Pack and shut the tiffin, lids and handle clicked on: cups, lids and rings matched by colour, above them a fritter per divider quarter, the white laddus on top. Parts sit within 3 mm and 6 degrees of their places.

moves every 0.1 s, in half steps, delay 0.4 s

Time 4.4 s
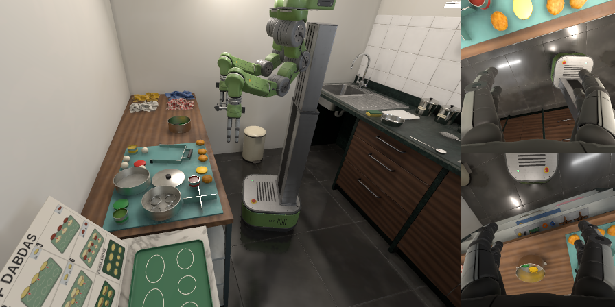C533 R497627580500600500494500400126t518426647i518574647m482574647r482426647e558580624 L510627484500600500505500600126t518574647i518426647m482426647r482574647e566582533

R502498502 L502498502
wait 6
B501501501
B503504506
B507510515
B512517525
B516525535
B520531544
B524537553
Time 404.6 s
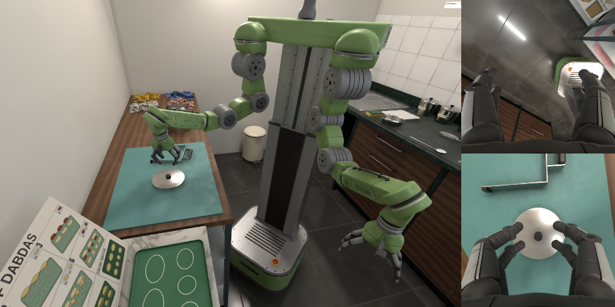C533 R434654459501597525600500494048t518469647i518532647m482532646r482468646e499606482 L612660344500600500420500561126t518574647i518426647m482426647r482574647e604619418

hold
hold
hold
hold
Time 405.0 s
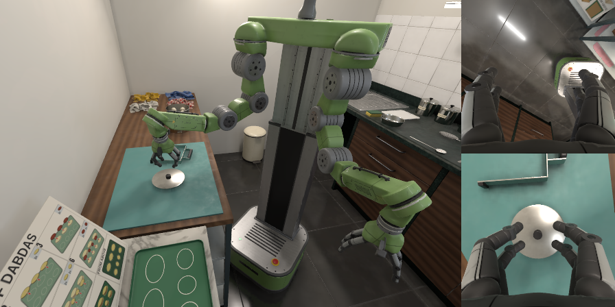C533 R434655459501597524600500494048t518469647i518532647m482532646r482468646e499607481 L612660344500600500420500561126t518574647i518426647m482426647r482574647e604619418

R500500504
hold
R500500504
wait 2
Rt500499500m500498500r500502500
hold
Rt500499500r500502500
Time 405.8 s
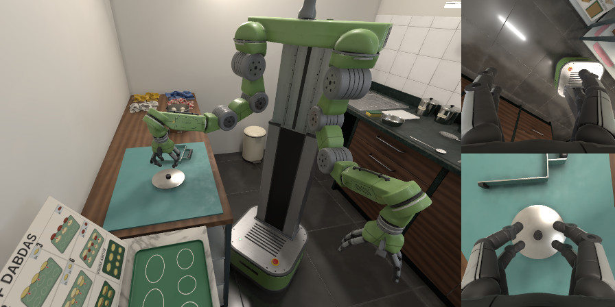C533 R434655459501597524600500494048t518468647i518532647m482531646r482469646e499607482 L612660344500600500420500561126t518574647i518426647m482426647r482574647e604619418

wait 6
R500518502
R500540502
R500552502e502520502
R500550500
R502540500498498500500i500501500
R502528502
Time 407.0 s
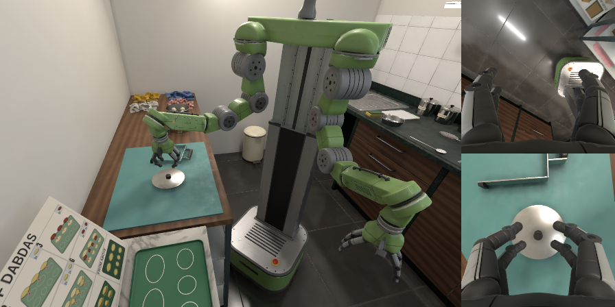C533 R434658459501597524600500494049t518468647i518532647m482530646r482470646e499609482 L612660344500600500420500561126t518574647i518426647m482426647r482574647e604619418

R502520502
R502514502500500500500
R500506502
hold
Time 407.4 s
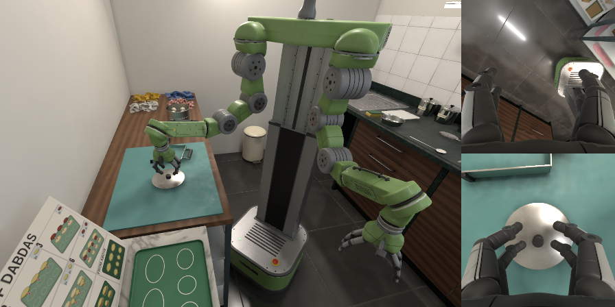C533 R433668459501597524600500495049t518468647i518533647m482530646r482470646e499613482 L612659344500600500420500561126t518574647i518426647m482426647r482574647e604618418

hold
hold
Rm500489501r500511501
hold
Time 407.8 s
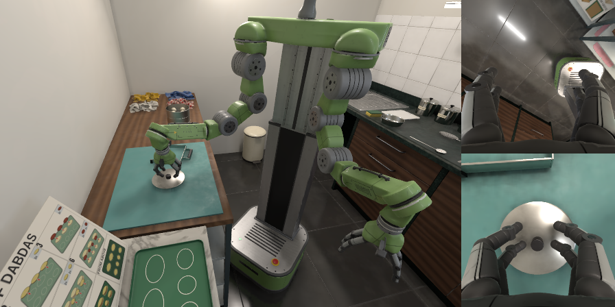C533 R433670459501597524600500495049t518468647i518533647m482530646r482470646e499614482 L612660344500600500420500561126t518574647i518426647m482426647r482574647e604618418

Rm500488500r500512500
Rm500492499r500508499
Rr500507499
Rm500494499r500509499
Rm500491498r500512498
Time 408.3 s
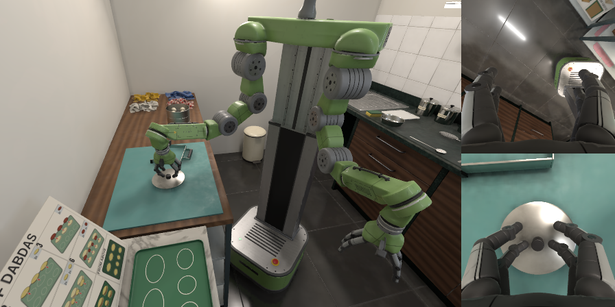C533 R433670459501597524600500495049t518468647i518533647m482520647r482480647e499614482 L612660344500600500420500561126t518574647i518426647m482426647r482574647e604618418

Rm500487497r500514496
Rm500485496r500515495
Rm500483495r500516493
Rm500482493r500515494
hold
R500496502
R501476506
R498454518500502500500
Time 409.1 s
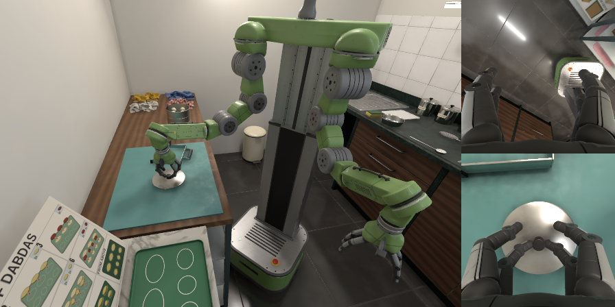C533 R434670459501597524600500495049t518468647i518533647m482518648r482483648e499613482 L612660344500600500420500561126t518574647i518426647m482426647r482574647e604618418

R498442547
R495440577500504500500
R492446604500506500500
R488452618500506500500
R489458624502508500500
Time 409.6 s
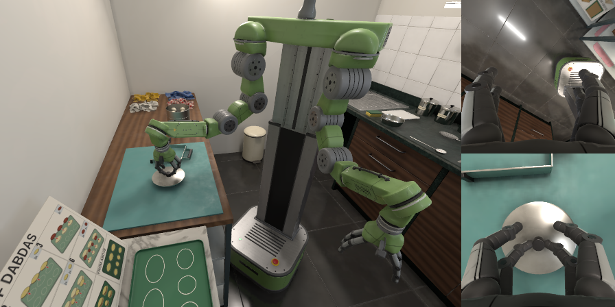C533 R433664461501597524600500494049t518468647i518533647m482517648r482483648e500610484 L612660344500600500420500561126t518574647i518426647m482426647r482574647e604618418

R489458624502508500500
R489460622502508500500
R489458622502508500500
R489458624502508500500
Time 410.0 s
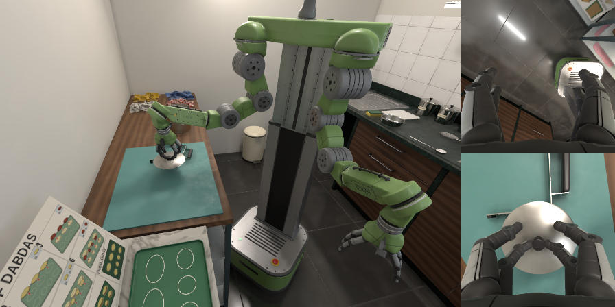C533 R431652487502597523599500489050t518468647i518533647m482517648r482483648e503606490 L612659344500600500420500561126t518574647i518426647m482426647r482574647e604618418

R489458626502508500500
R491458624502508500500
R489458624502508500500e464484537 Le500498500
R491458622500508500500
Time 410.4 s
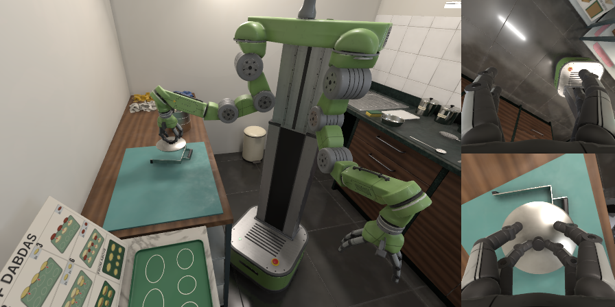C533 R429645509504597523599500484050t518468647i518533647m482517648r482483648e501601496 L612659344500600500420500561126t518574647i518426647m482426647r482574647e604618418

R491458624500510500500
R491458622502510502500
R489458624502508502500
R489456622502508500500
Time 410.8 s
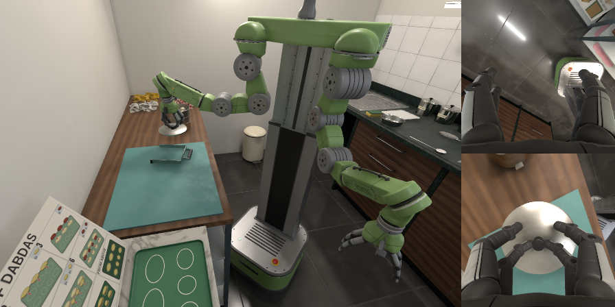C533 R426637535506597523598500479050t518468647i518533647m482517648r482483648e494597504 L612660344500600500420500561126t518574647i518426647m482426647r482574647e604618418

R491456622502508500500
R491458622502506502500
R490462620502506502500
R490476614502506502500
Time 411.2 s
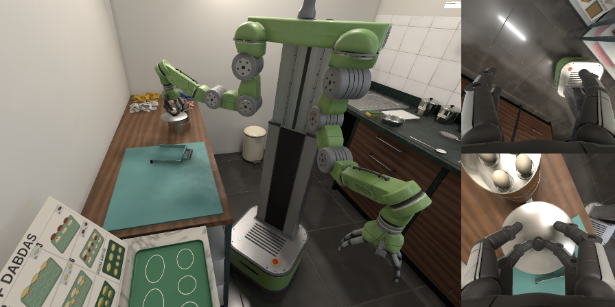C533 R424628560507597522596499472050t518468647i518533647m482517648r482483648e484589516 L612659344500600500420500561126t518574647i518426647m482426647r482574647e604618418

R492494602500504502500
R495520573500504502500
R497538543
R498538518
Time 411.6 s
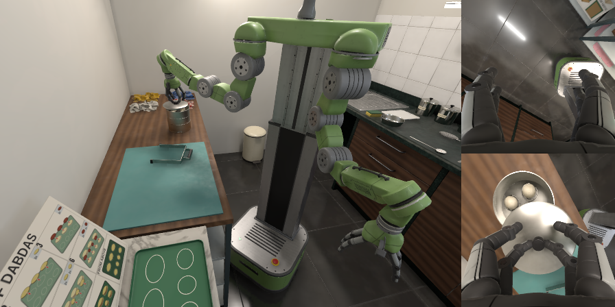C533 R422620586509597522594499467050t518468647i518533647m482517648r482483648e475581531 L612659344500600500420500561126t518574647i518426647m482426647r482574647e604618418

R498526504502500504500
R500516500
R502512498e502500498
R502506500e500498498
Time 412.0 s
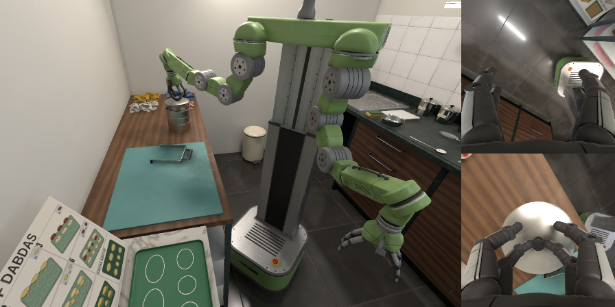C533 R421627600510597521593499464050t518468647i518533647m482517648r482483648e473581538 L612659345500600500420500561126t518574647i518426647m482426647r482574647e604618418

R502502500
hold
hold
hold
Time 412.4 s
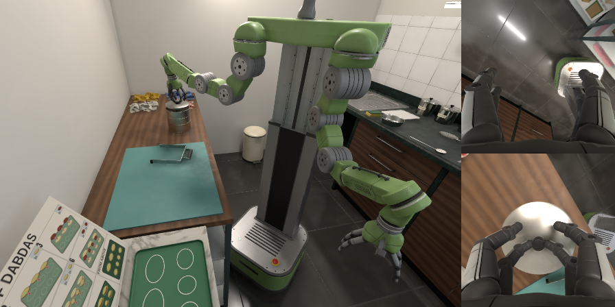C533 R420629600509597522593500464050t518468647i518533647m482517648r482483648e473583537 L612659344500600500421500561126t518574647i518426647m482426647r482574647e604618418

hold
R502498500
R502502500504502498500
R502506500508502497500
R502508500510500497500
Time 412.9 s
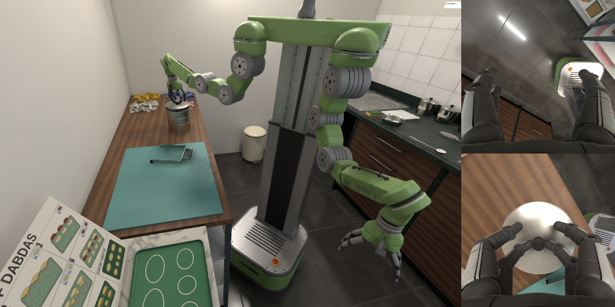C533 R420630600508597522593500464050t518468647i518533647m482517648r482483648e473583537 L612659344500600500420500561126t518574647i518426647m482426647r482574647e604618418

R502508500
R502506498
R502504498
R502502496
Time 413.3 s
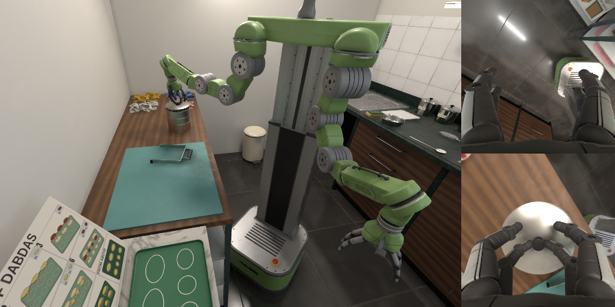C533 R420631600510596527593500464050t518468647i518533647m482517648r482483648e473585536 L612659344500600500420500561126t518574647i518426647m482426647r482574647e604618418

R502502498498500500500
R502502500496500500500
R502502502496500502500
R504504500496500502500
